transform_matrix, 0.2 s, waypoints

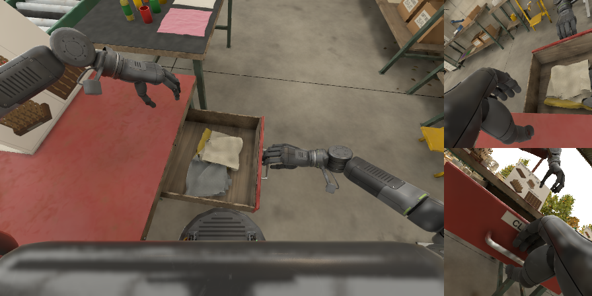R 347 -180 706, 10 61 -79, 12 78 61, 32, tips 15 23 124, 21 70 125, 4 71 125, -13 71 121, -28 73 109. L 474 177 917, 5 -13 -99, -33 93 -14, 60, tips 15 -9 124, 21 -84 125, 4 -84 125, -12 -85 121, -28 -87 109. Base. Head 0 57. Camera 103 0 1310, 46 0 -89, 0 -100 0
right matrix: -0.988 0.121 0.095 0.347 0.154 0.779 0.607 -0.180 0.000 0.615 -0.789 0.706; gripper: 0.032; thumb: 0.015 0.023 0.124; index: 0.021 0.070 0.125; middle: 0.004 0.071 0.125; ring: -0.013 0.071 0.121; little: -0.028 0.073 0.109
left matrix: -0.942 -0.332 0.045 0.474 -0.335 0.932 -0.135 0.177 0.003 -0.142 -0.990 0.917; gripper: 0.060; thumb: 0.015 -0.009 0.124; index: 0.021 -0.084 0.125; middle: 0.004 -0.084 0.125; ring: -0.012 -0.085 0.121; little: -0.028 -0.087 0.109
base: 0.000 0.000 0.000
head: 0.001 1.002

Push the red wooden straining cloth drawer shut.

right matrix: -0.989 0.113 0.100 0.347 0.151 0.780 0.607 -0.176 -0.009 0.615 -0.788 0.701; middle: 0.004 0.070 0.125; little: -0.028 0.074 0.110
left gripper: 0.059; thumb: 0.015 -0.010 0.124
head: 0.004 1.001
